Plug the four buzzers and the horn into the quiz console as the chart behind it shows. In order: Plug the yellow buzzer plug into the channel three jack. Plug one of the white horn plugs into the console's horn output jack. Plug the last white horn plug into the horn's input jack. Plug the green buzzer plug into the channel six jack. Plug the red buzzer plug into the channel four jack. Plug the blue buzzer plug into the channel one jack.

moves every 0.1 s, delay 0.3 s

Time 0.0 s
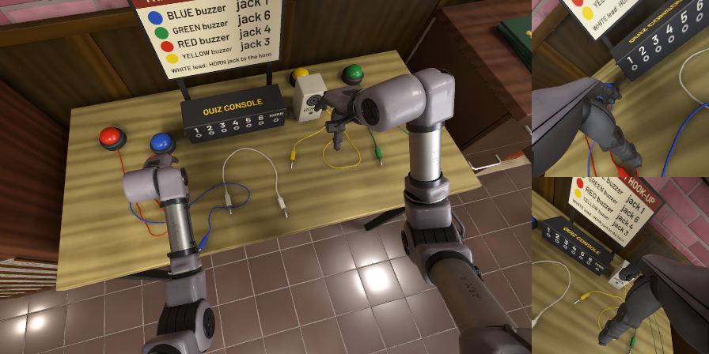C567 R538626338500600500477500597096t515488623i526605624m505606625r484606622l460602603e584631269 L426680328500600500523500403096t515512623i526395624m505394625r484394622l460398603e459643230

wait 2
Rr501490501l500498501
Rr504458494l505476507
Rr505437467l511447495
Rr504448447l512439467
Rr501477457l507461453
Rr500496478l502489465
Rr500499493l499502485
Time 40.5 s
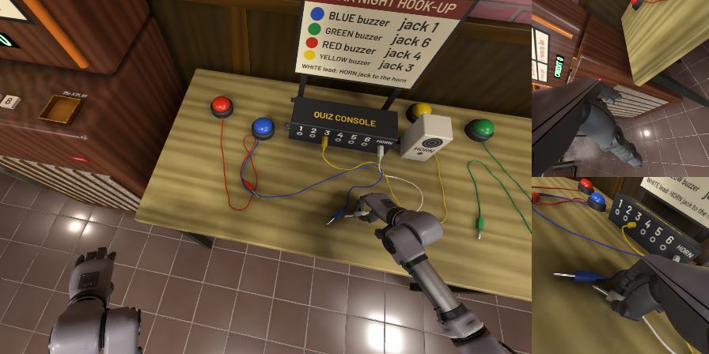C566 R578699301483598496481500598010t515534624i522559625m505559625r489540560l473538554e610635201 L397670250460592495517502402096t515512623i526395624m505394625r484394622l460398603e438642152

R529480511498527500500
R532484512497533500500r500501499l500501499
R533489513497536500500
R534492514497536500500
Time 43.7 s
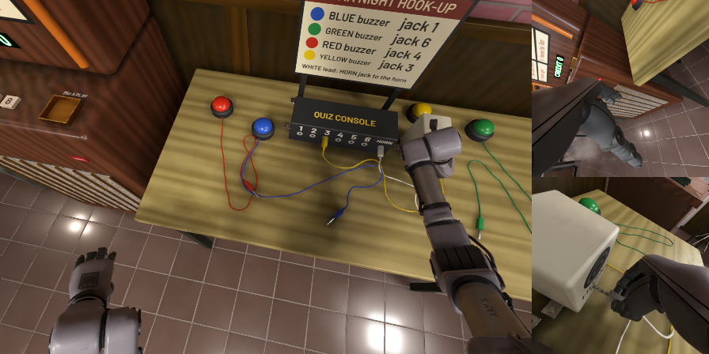C566 R633689340486597521597518483010t515534624i521559625m505559625r488542556l472540551e598633253 L397670250460592495517502402096t515512623i526395624m505394625r484394622l460398603e438642152

R501498506
R502497512501500499500
R502495516502500499500
R502494517
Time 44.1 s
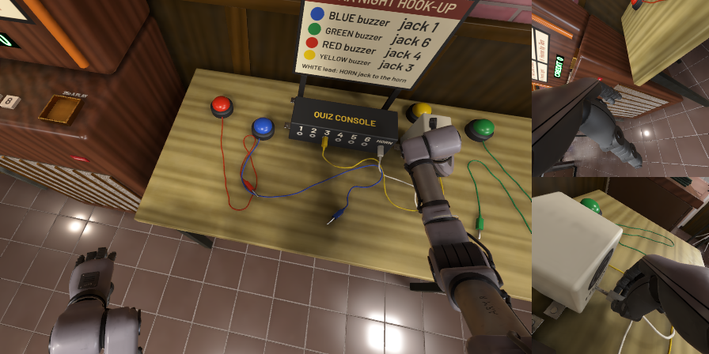C566 R633689341486597521597518483010t515534624i521559625m505559625r488542556l472540551e597633254 L397670250460592495517502402096t515512623i526395624m505394625r484394622l460398603e438642152

R502494517502500500500
R502493519t506528488i499484494r500501499
R503494521t505528488i499485494
R503495521
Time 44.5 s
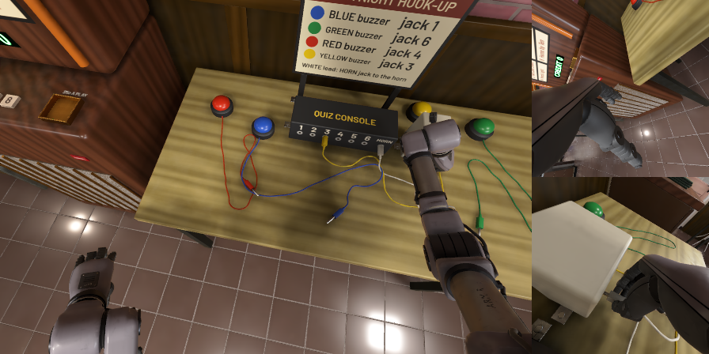C566 R634688346487597521597517482010t513534624i521559625m505559625r488542556l472540551e594630261 L397670249460592494517502402096t515512623i526395624m505394625r484394622l460398603e438642152

R502495516
hold
hold
hold
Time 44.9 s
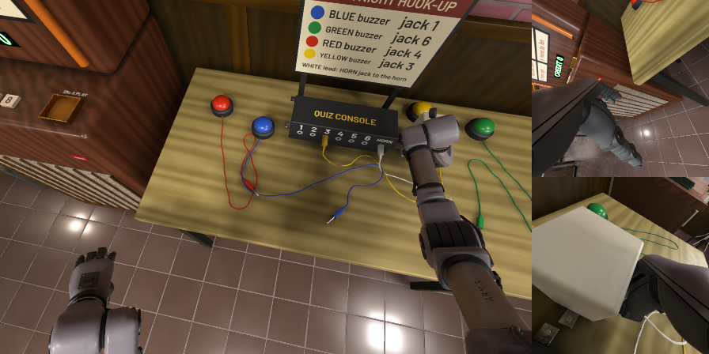C566 R634688349486597521597517482010t512534624i521559625m505559625r488543556l472540551e592628265 L397670249460592494517502402096t515512623i526395624m505394625r484394622l460398603e438642152

R500496508502499500500
R500498504501499500500
R500500500500499500500
R499501498
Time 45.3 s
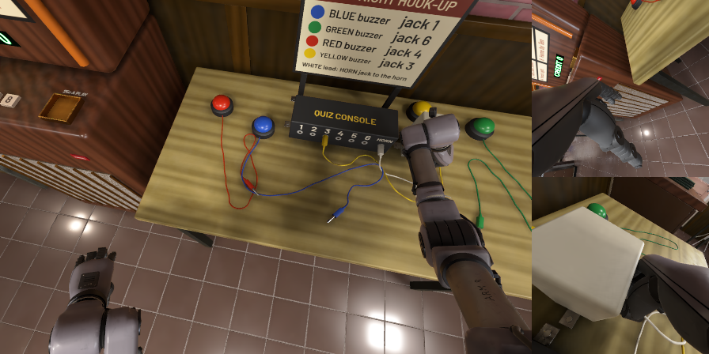C566 R634688349487597521597517482010t511534624i521559625m505559625r488543556l472540551e592628266 L397670249460592494517502402096t515512623i526395624m505394625r484394622l460398603e438642152

R499501498
hold
hold
R500501500t503522492i499489496m500489495
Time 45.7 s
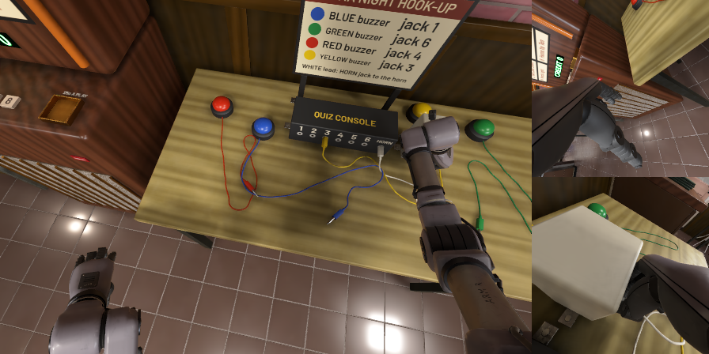C566 R634689348486597521597517483010t513534624i521559625m505559625r488543556l472540551e593629263 L397670250460592495517502402096t515512623i526395624m505394625r484394622l460398603e438642152

R500501501t501508498i500496499m500496499
Rt500499500i500501500m500501500
R500499500
R499492495i500501500m500501500
R498484489500499500500t500500499i500501500m500501500
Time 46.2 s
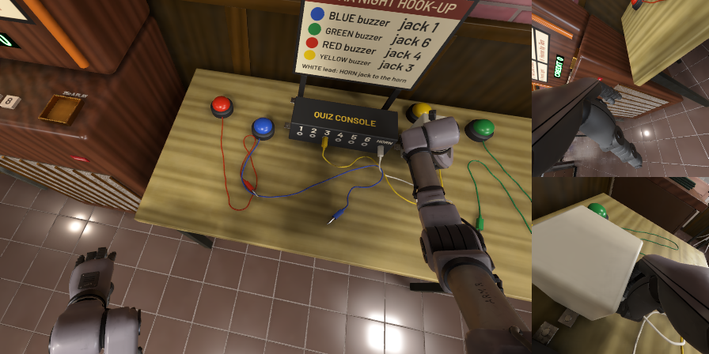C566 R634689348486597521597517483012t513532624i522559625m505559625r488543556l472540551e593629263 L397670250460592495517502402096t515512623i526395624m505394625r484394622l460398603e438642152

R498480483500490500500t500497500i500502500m500502500
R498482481499479499500t501494500i501506500m500506499r500499503l500499502
R498487481499469498500t501491501i501509500m500510500r500497506l500499504
R498492485500464498500t501492500i501509500m500510500r500497507l500499504
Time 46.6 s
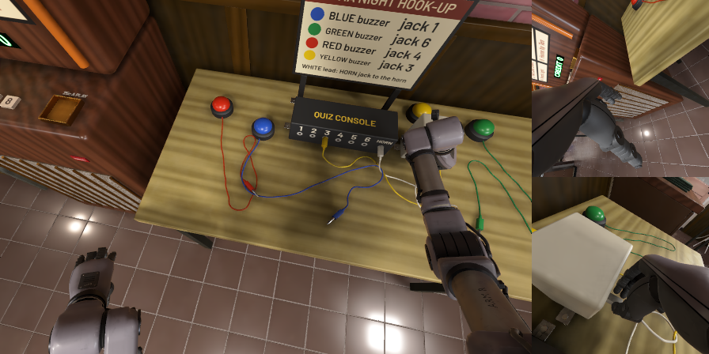C566 R633683344486597520598517488015t513531624i522561625m505561625r488543556l472540551e598631256 L397670250460592495517502402096t515512623i526395624m505394625r484394622l460398603e438642152

R498495486501461499500r500498506l500499505
R499496486501459499500t501497500r500500504l500499504
R499497485501459499500i500501500r500500503l500499503
R498498486501460499500
